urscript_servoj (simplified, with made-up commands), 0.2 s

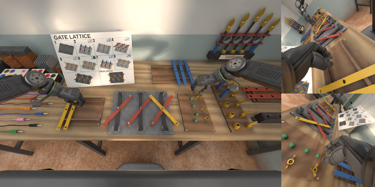R joints 85 63 -108 84 130 -53 -79, 499 -304 83, 0 0 -100, 18 98 0, 16, tips 13 25 104, 20 54 106, 5 54 105, -8 34 55, -18 33 50. L joints 82 75 -107 99 125 -51 -81, 425 312 73, 0 -1 -100, -11 99 0, 7, tips 13 -30 104, 20 -50 105, 6 -50 105, -8 -34 55, -18 -32 50. Torso joints 739. Base. Head 0 55. Camera 126 0 598, 57 0 -82, 0 -100 0
right: servoj([1.4816, 1.1032, -1.8918, 1.4696, 2.2677, -0.9195, -1.3842])
right: rq_move(204)
right: set_thumb([0.013, 0.025, 0.104])
right: set_index([0.020, 0.054, 0.106])
right: set_middle([0.005, 0.054, 0.105])
right: set_ring([-0.008, 0.034, 0.055])
right: set_little([-0.018, 0.033, 0.050])
left: servoj([1.4277, 1.3055, -1.8762, 1.7237, 2.1766, -0.8986, -1.4078])
left: rq_move(233)
left: set_thumb([0.013, -0.030, 0.104])
left: set_index([0.020, -0.050, 0.105])
left: set_middle([0.006, -0.050, 0.105])
left: set_ring([-0.008, -0.034, 0.055])
left: set_little([-0.018, -0.032, 0.050])
set_torso([0.739])
set_base([0.000, 0.000, 0.0000])
set_head([0.0000, 0.9587])

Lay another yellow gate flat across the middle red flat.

right: set_index([0.020, 0.053, 0.105])
right: set_middle([0.005, 0.053, 0.105])
right: set_little([-0.017, 0.033, 0.049])
left: servoj([1.3703, 1.2947, -1.8517, 1.5688, 2.2573, -1.0132, -1.6373])
left: rq_move(191)
left: set_thumb([0.013, -0.023, 0.104])
left: set_index([0.021, -0.056, 0.105])
left: set_middle([0.006, -0.057, 0.105])
left: set_ring([-0.008, -0.034, 0.056])
left: set_little([-0.017, -0.032, 0.050])
set_base([0.000, 0.000, 0.0002])
